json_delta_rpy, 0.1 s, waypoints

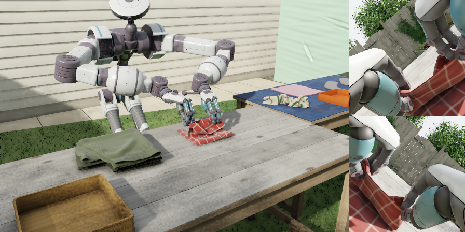R 866 -55 872, 50 -3 -86, 85 18 49, 0, tips 23 59 152, 30 75 154, 6 58 152. L 896 80 865, 50 -3 -86, -83 26 -49, 0, tips 23 -50 151, 29 -70 154, 6 -70 153. Base. Camera 2004 -803 1383, -81 48 -33, 52 86 -2

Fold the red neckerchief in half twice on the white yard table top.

{"right": {"position": {"x": -23.3, "y": 2.5, "z": -21.6}, "rotation": {"roll": -0.4, "pitch": -0.5, "yaw": -0.2}, "thumb": {"thumb_x": 2.1, "thumb_y": 24.4, "thumb_z": -12.5}, "index": {"index_x": -0.7, "index_y": -16.8, "index_z": -6.1}, "middle": {"middle_x": 0.0, "middle_y": -4.6, "middle_z": -2.8}}, "left": {"position": {"x": -19.1, "y": 0.9, "z": -19.5}, "rotation": {"roll": 0.0, "pitch": -0.5, "yaw": -0.3}, "thumb": {"thumb_x": 2.2, "thumb_y": -22.7, "thumb_z": -10.0}, "index": {"index_x": -0.2, "index_y": 16.7, "index_z": -6.6}, "middle": {"middle_x": 0.4, "middle_y": 7.4, "middle_z": -3.5}}, "base": {"forward": 0.1, "left": 0.0, "turn_left": 0.0}}
